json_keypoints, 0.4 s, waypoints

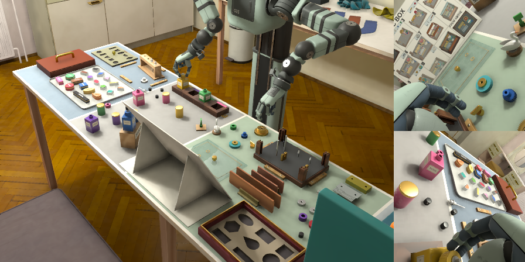R 433 -55 89, 0 1 -100, 67 -74 -1, 20, tips 13 22 104, 20 53 105, 5 56 105, -8 36 46. L 432 451 110, -1 0 -100, -100 1 1, 51, tips 12 -8 104, 20 -70 105, 6 -71 106, -8 -34 56. Base. Camera 1495 1325 942, -53 -64 -56, -77 64 0
{"right": {"points": [433.3, -56.6, 208.5, 420.1, -40.5, 88.7, 446.9, -70.3, 88.4], "thumb": [12.9, 21.9, 104.0], "index": [20.0, 52.7, 105.1], "middle": [4.7, 56.4, 105.1], "ring": [-8.2, 35.9, 46.5]}, "left": {"points": [432.7, 450.6, 229.6, 396.7, 451.5, 109.8, 467.2, 450.8, 109.4], "thumb": [12.3, -7.5, 104.2], "index": [20.1, -70.4, 105.1], "middle": [5.7, -70.8, 105.5], "ring": [-8.2, -33.7, 55.5]}, "base": [0.0, 0.0, 0.000]}

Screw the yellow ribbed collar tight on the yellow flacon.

{"right": {"points": [434.1, -56.2, 210.5, 407.7, -45.2, 90.7, 459.3, -65.6, 90.3], "thumb": [13.0, 14.8, 104.0], "index": [19.9, 63.0, 105.1], "middle": [4.7, 62.9, 105.1], "ring": [-8.2, 35.2, 52.1]}, "left": {"points": [431.1, 450.2, 229.9, 396.3, 451.6, 109.8, 466.5, 450.9, 109.9], "thumb": [12.2, -7.5, 104.1], "index": [20.1, -69.9, 105.0], "middle": [5.6, -70.8, 105.6], "ring": [-8.2, -33.6, 55.6]}, "base": [0.0, -0.1, 0.000]}
